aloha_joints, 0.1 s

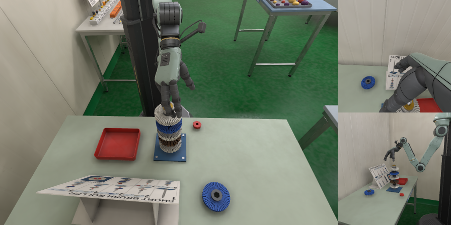R joints 29 21 133 -4 -112 38, 554 -235 380, 35 19 -92, 47 -88 0, 115, tips 20 -13 147, 31 126 149, 8 126 150, -13 49 79. Torso joints 662. Base. Camera 867 -500 783, -55 36 -75, 58 81 -4
[0.507, 0.374, 2.324, -0.064, -1.953, 0.665, 1.00, 0.020, -0.013, 0.147, 0.031, 0.126, 0.149, 0.008, 0.126, 0.150, -0.013, 0.049, 0.079, 0.662, 0.000, 0.000, 0.000]

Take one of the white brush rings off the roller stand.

[0.534, 0.287, 2.392, -0.118, -1.915, 0.755, 1.00, 0.020, -0.013, 0.148, 0.031, 0.126, 0.149, 0.008, 0.126, 0.150, -0.013, 0.049, 0.079, 0.662, 0.000, 0.000, 0.000]
